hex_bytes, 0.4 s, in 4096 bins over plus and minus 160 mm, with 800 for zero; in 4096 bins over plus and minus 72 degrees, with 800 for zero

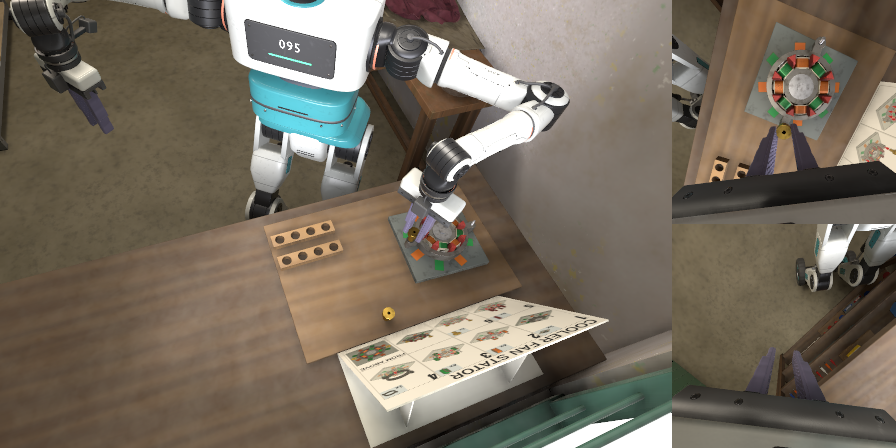R -493 708 678, 0 100 0, 84 0 -54, 32. L 245 796 471, 0 100 0, 75 0 -66, 25. Base. Camera 900, 6 85 52, 100 -8 0

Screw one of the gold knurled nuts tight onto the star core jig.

800800800800800800C09800800800803801805AFA800800800
